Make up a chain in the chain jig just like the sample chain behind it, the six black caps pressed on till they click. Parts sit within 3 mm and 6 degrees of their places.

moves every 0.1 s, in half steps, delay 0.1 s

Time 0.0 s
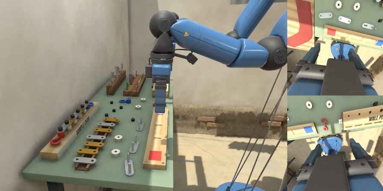C521 R532563512500600500509500600094e608527507 L512563395500600500509500600094e590523396

hold
B501500501
B504500502
L500500500 B508499504
B513499506
B517499509
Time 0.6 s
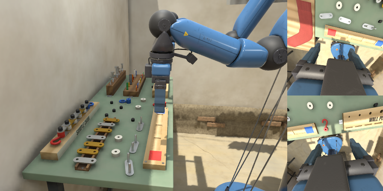C521 R530562512500600500509500600094e606527507 L512562394500600500509500600094e589523396

B520499511
B523498512
B526498513
B528498515
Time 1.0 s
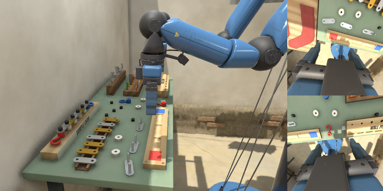C521 R519563509500600500505500600094e596527507 L505563391500600500506500600094e582523395

B530498516
B531498516
B532498517
B532498518
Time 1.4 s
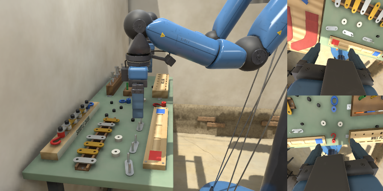C521 R504563504500600500501500600094e580527506 L495563385500600500501500600094e572523394

B532498517
R502498500 B532498516
B531498516
B529498516
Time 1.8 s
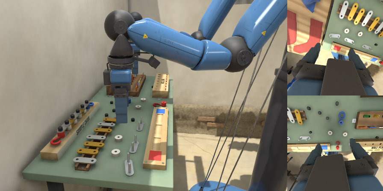C521 R487563498500600500495500600094e563527503 L484563378500600500496500600094e561523391

B526498514
B523498512
B521499511
B518499510
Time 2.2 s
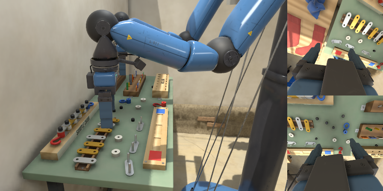C521 R473563492500600500491500600094e549527501 L475563373500600500491500600094e552523388

B514499507
B509499505
B505500503
hold
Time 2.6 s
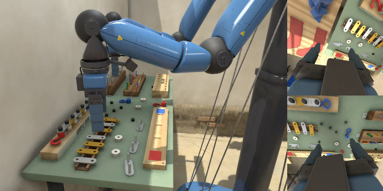C521 R466563488500600500489500599094e542527499 L471563369500600500489500599094e547523387

hold
hold
hold
hold
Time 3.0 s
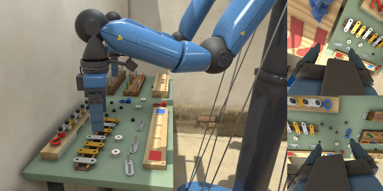C521 R466562488500600500488500599094e541527499 L471563369500600500489500599094e547523386

hold
R500502500 L500502500
R502512500e500512500 L502512500e500512500
R502528500e500530500 L502528500e500530500
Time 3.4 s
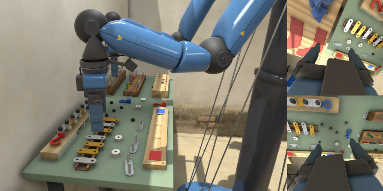C521 R465563488500600500488500599094e542527499 L471563369500600500489500599094e547523386

R502542500e500542500 L500542500e500542500
R500550500e502544500 L498550500e500544500
R498550500e502542500 L498548500e502542500
R500542500e500540500 L500542500e502542500
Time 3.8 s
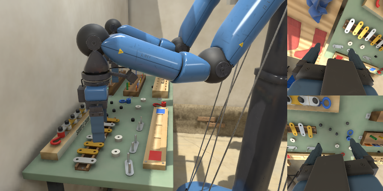C521 R466572488500600500488500599094e542535499 L471572369500600500489500599094e547531386

R500532500e498540500 L502532500e500540500
R502518500e496532500 L502518500e498532500
hold
hold
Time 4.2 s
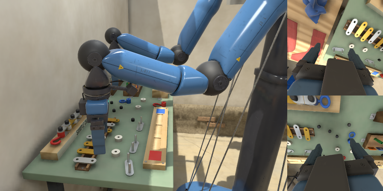C521 R466579488500600500488500599094e541544499 L471579369500600500489500599094e547539386

hold
hold
hold
L507502514500502500500
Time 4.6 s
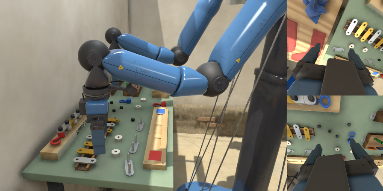C521 R466579488500600500488500599094e541544499 L471579369500600500489500599094e546539386

L516506531500506500476
L532516556500512500500
L544526579500518500500
L553542594500522500500
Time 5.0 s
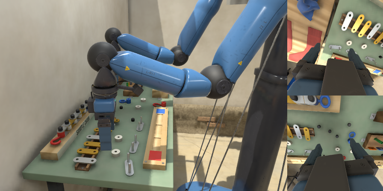C521 R466579488500600500488500599094e541544499 L476582378500600500495500600093e551542390

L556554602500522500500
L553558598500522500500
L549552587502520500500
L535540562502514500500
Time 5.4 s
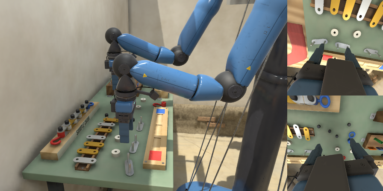C521 R466579488500600500488500599094e541544499 L487593399500600499512501599070e564548397

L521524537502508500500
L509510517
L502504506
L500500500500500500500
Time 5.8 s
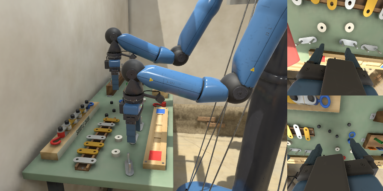C521 R466579488500600500488500599094e541544499 L491598406500600500517500598070e570550399

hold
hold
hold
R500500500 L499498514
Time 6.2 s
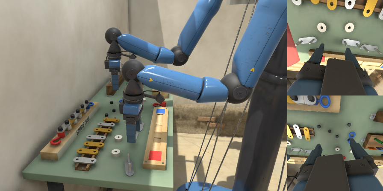C521 R466579488500600500488500599094e541544499 L491598406500600500517500598070e570550399

L498496532
L498498554
L497502570
L496506560
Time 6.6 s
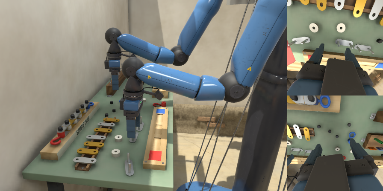C521 R466579488500600500488500599094e541544499 L491598415500600500517500598070e569550401

L497510540
L499518520
L500524504
L502526498
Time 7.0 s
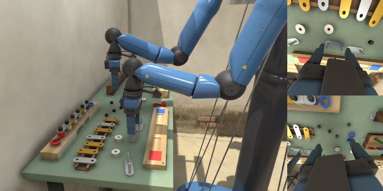C521 R466579488500600500488500599094e541544499 L490601423500600500517500598070e568549404

L502524498500500500460
L500518500500500500460
L500506502500500500460
L500500500
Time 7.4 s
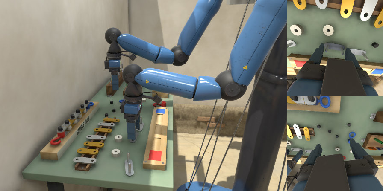C521 R466579488500600500488500599094e541544499 L490605423500600500517500598066e568549404

R502500498 L500500500500500500460
R509500489500502500500 L500500500500500500490
R518502475500504500476 L500500500500500500490
R532510451500508500500 L502496500500500500490
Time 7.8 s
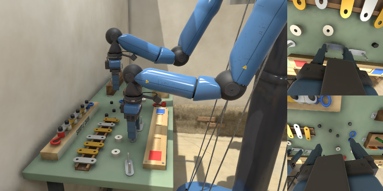C521 R467579486500600500489500599094e542544499 L490605423500600500517500598057e568549404

R549518428500512500500 L504490498
R558524413500514500500 L515478487
R563532407500514500500 L530468476500498500500
R565538407500516500500 L549462460500496500500
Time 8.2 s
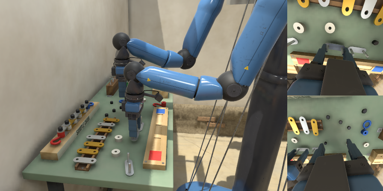C521 R478584470500600500499500600070e549547495 L493602421500600500517500599057e569550403

R565542407498516500500 L564466449500496500500
R562544413498514500500 L568482447500496500500
R554544422498512500500 L563498451500496500500
R538534443498510500500 L545506465500496498500
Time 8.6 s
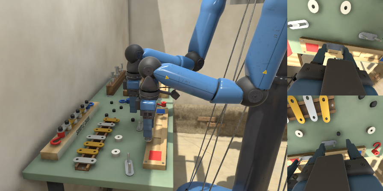C521 R492593450499600500510500600070e558549491 L506597410499600500514500599057e582552399

R524524466500506498500 L526508478
R509512485 L511506491
R500502496498500500500
hold
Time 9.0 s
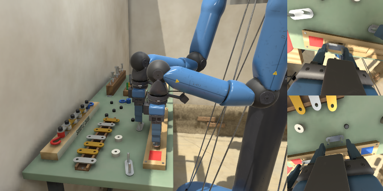C521 R496598443500600501514499599070e560549490 L511598406500600500513500599057e589553398

hold
hold
hold
R502500500 L502498500
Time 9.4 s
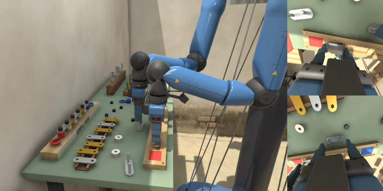C521 R496598443500600500514500599070e560549490 L511598406500600500513500599057e589553398

hold
hold
R500498500
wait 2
R500508500 L500506498507500510500
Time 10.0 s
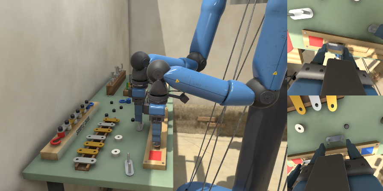C521 R496598443500600500514500599070e561549490 L512598406500600500513500599057e590553398

R500516500 L502512498511500517500
R502520500 L502510500507500514500
R502518498 L502508500
R500518500 L502504498
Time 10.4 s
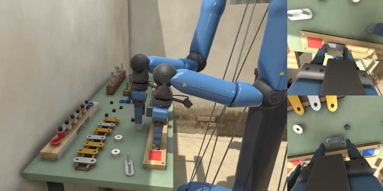C521 R496601443500600500514500599070e561549490 L512600406492600505513496599057e595553397

R498520500 L504502496500500498500
R500520500 L502502496495500492500
R502518500500502500460 L500506500491500485510
R502512500500502500460 L500504502491500487509
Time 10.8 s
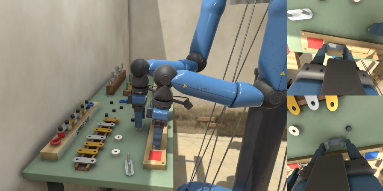C521 R496605443500600500514500599070e561550490 L512601406494600504513497599057e595553397

R500504500500500500460 L500502502
L500502500
R500498500500500500460 L500500500500500500500
R500500500500500500490
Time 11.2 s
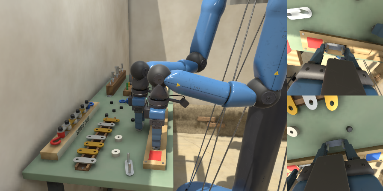C521 R496607443500600500514500599057e561550490 L512602406500600500513500599066e591553398

R500500500500500500490
R500498500500500500490
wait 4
R502496500 L500496500
R504490502 L500490500
